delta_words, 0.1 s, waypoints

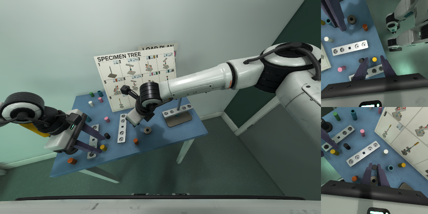R -116 447 290, -34 90 26, 59 0 81, 19. L -258 447 170, 26 96 2, 6 0 -100, 46. Base. Head 0 50. Camera 1306, 0 76 64, 100 0 0

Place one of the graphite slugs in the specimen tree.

R right 95 up 23 near 16 tipaway 0 close 6 L right 0 tipaway 0 E499499
